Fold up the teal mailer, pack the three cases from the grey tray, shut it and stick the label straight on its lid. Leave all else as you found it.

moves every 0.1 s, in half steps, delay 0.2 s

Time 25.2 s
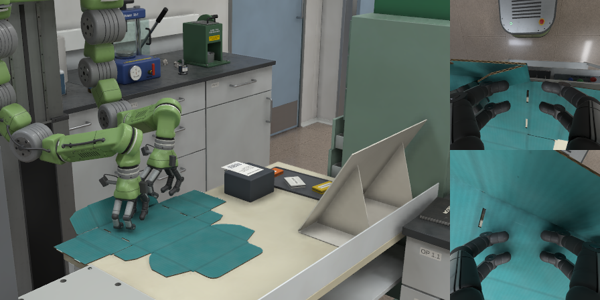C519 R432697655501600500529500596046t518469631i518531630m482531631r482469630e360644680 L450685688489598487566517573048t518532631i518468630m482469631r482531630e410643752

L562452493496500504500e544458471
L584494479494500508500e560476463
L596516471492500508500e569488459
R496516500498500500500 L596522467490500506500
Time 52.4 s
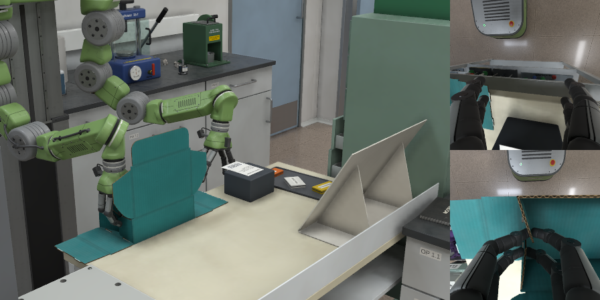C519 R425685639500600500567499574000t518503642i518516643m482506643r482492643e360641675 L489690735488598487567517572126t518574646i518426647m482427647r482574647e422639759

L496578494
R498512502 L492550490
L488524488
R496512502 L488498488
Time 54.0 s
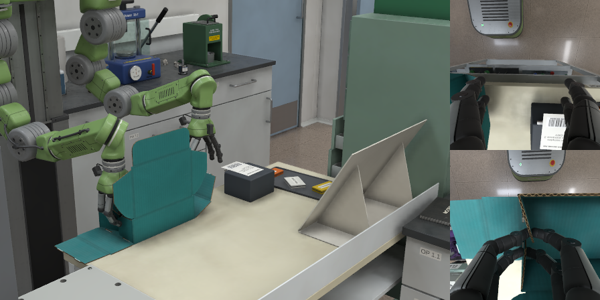C519 R425685639500600501567499574000t518503641i518517642m482506643r482492643e360641675 L478674723497600496568505573126t518574647i518426647m482427646r482574647e413634757

L500500498502502500500t500497500i500503500m500501500r500497500
L504500490510500492500t500491500i500508500m500510500r500491500
L508502482518500484500t500488500i500512500m500513501r500489500
L514500470518500484500t500489500i500511500m500511500r500490500
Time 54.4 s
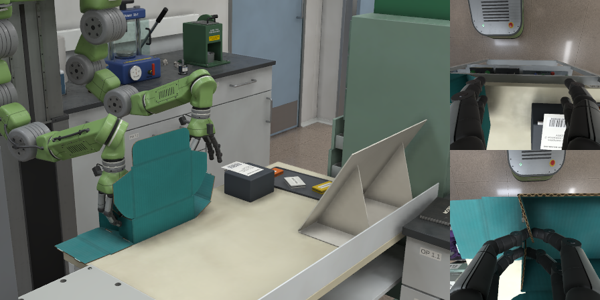C519 R425685639500600501567499574000t518503641i518517642m482506643r482492643e360641675 L478675723498600498568503573126t518572647i518428647m482426647r482572647e413634756

L517496458512500488500t500492500i500511500m500509499r500490499
L513498454502500496500t500494500i500511500m500509499r500490500
R498514504498500500500 L501500452492500506500t500496500i500511500m500509499r500490500
R496512504492500492500 L477506450482500516500t500495500i500511500m500511499r500489500
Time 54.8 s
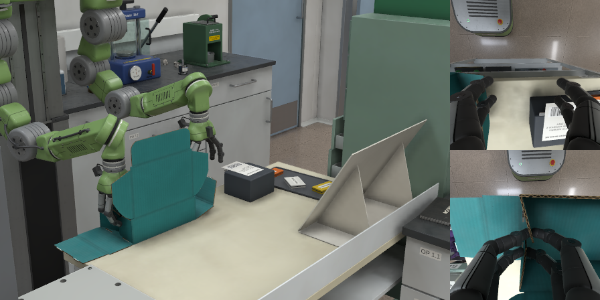C519 R425685639501600500567499574000t518503641i518517643m482506643r482492643e360641675 L482674716507599508568489573101t518559647i518442647m482444647r482558647e416634752

R494510504486502486500 L457512449474500522500t500493500i500511495m500511495r500489499
R496510504490502490500 L451510451472500526500t500492500i500511490m500512490r500489495
L455506457472500526500t500491500i500505494m500506494r500489490
R498512504498500500500 L461506461472500526500t500491496i500503493m500504493r500494493
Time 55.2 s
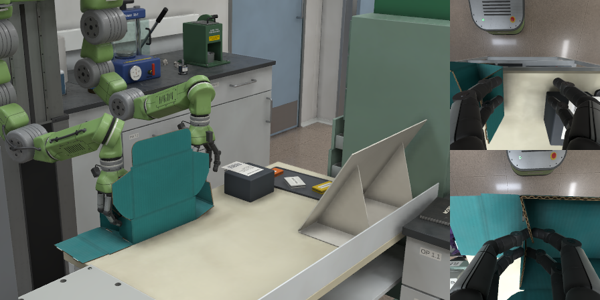C519 R425685638507600494567499574000t518503641i518517642m482506643r482492643e356644677 L476676705494600494568508573077t518552647i518459645m482458644r482546646e418635750

L461506461472500526500t500491493m500501497r500496494
L461504463472500526500t500491490r500499497
L464500464474500522500t500492499i500508498m500508498r500491497
R496512504502500504500 L464498464482498516500t500487501i500519495m500518494r500481494
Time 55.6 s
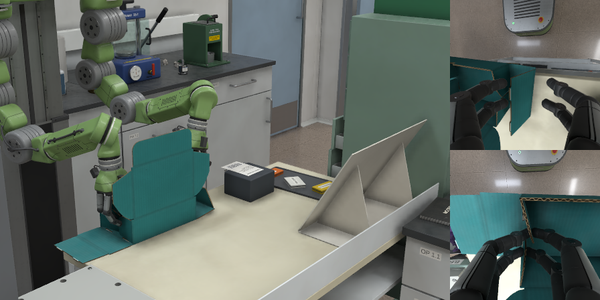C519 R425685638508600494567499574000t518503641i518517642m482506643r482492643e355644678 L467677695475593474564536568060t518540642i518464637m482464636r482537638e419639751

R498512502506500510500 L466496464490500510500m500518495r500482495
R498514502508500512500 L466502466t500495500i500508496m500508496r500492496
R498514502508500510500 L470506468498500502500t500507495i500486503m500486504r500514503
L476508476t500510492
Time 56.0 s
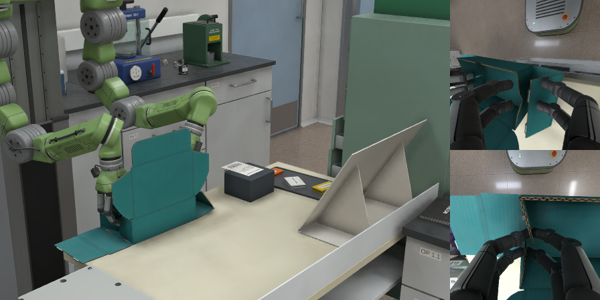C519 R425685639504600498567499574000t518503641i518517642m482506643r482492643e359643676 L459677687466587464560549563033t518529642i518480632m482480632r482520632e418642751

Lt500509492
L498502498t500504494
Lt500500498
R500500500500500500500 L500500500t500498502
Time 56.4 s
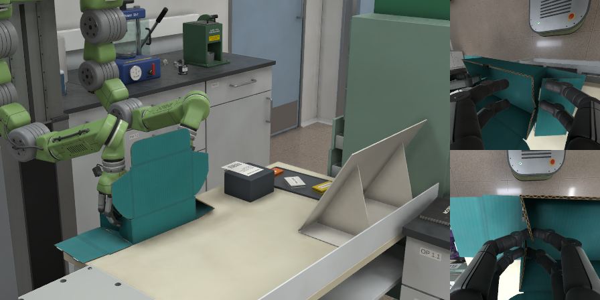C519 R425686639501600500567499574000t518503641i518517643m482506643r482492643e360642675 L455678683466587464559550563057t518538634i518465636m482465636r482535635e417643750

Lt500497504r500501501
Lt500498503
Lr500501501
hold
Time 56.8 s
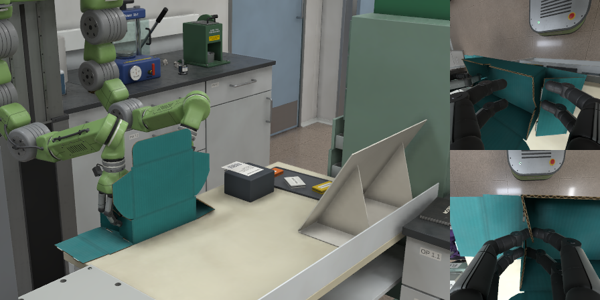C519 R426685638501600500567499574000t518503641i518517643m482506643r482492643e360642675 L455678683466587464559550563056t518537635i518464636m482464636r482536636e417643750

hold
R498508504500502502500 L494502496
R496516506 L488506490r500499500
R496518506500502504500 L484508486
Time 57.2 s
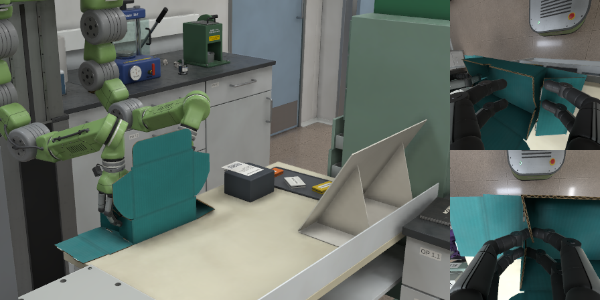C519 R426685638501600500567499574000t518503641i518517643m482506643r482492643e360642675 L455678682466587464559550563056t518536636i518464636m482464636r482537636e417643750

L482506484
L486504488
R494516504
Lr500493500
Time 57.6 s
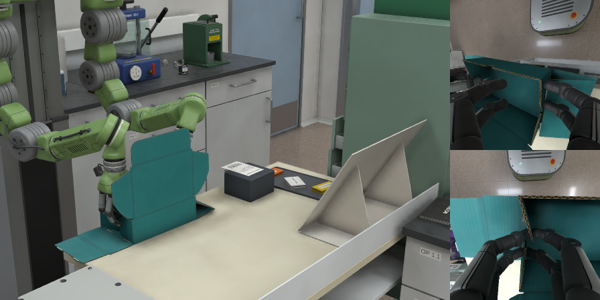C519 R426686639500600500568500574000t518503641i518517643m482506642r482492643e360642675 L453679680467587464559549564056t518536636i518464636m482464636r482541636e416644750

hold
Lt500500502i500498502m500499502r500493502
L496486496498504502500t500506508i500493509m500493509r500498511
L500464496498508502500t500514512i500488511m500490510r500501513
L510452504498508502500t500519510i500484508m500484508r500510512
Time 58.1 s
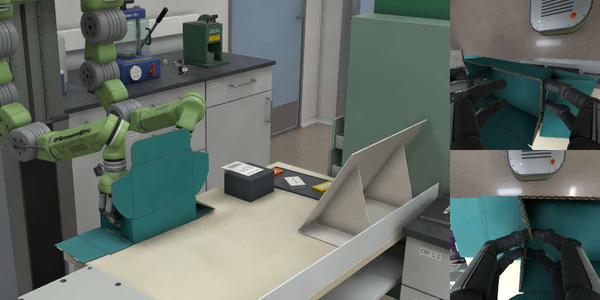C519 R426686639500600500568500574000t518503641i518517643m482506642r482492643e360642675 L453678680466587464560549563060t518538639i518462639m482462639r482542638e416643750

L520450516498504502500t500519504i500483503m500483503r500516506
L530456528498502504500t500516500i500483501m500481501r500522502
L536466534496500504500t500512498i500485500m500485500r500520498
L541478537r500515497
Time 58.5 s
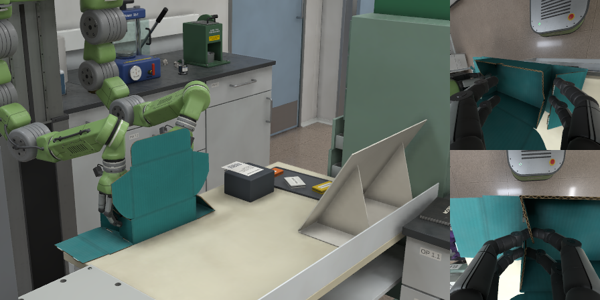C519 R425686639500600500568500574000t518504641i518517643m482506642r482492642e360642675 L456668683464586464561551561103t518561648i518442647m482442647r482559650e420638748

L543492539498500502500r500511496
Re498506502 L540508535t500501500r500507496e516476508
L534520530498500502500m500499500
L524530522498500502500r500496499
